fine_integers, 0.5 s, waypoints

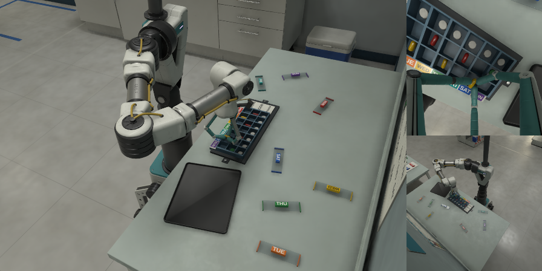R 354 -223 858, 1 0 -100, -12 -99 0, 10, tips 0 -12 167, 9 6 167, -9 6 167. Base. Camera 667 -1089 1744, -32 67 -68, 93 37 -7
35369,-22277,85772,31331,-1814,86,950,0,-1224,16715,907,555,16730,-899,558,16723,0,0,0

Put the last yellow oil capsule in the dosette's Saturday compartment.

35326,-22274,84809,31366,-1933,6,999,0,-1350,16720,906,547,16785,-992,546,16772,-12,-14,-9
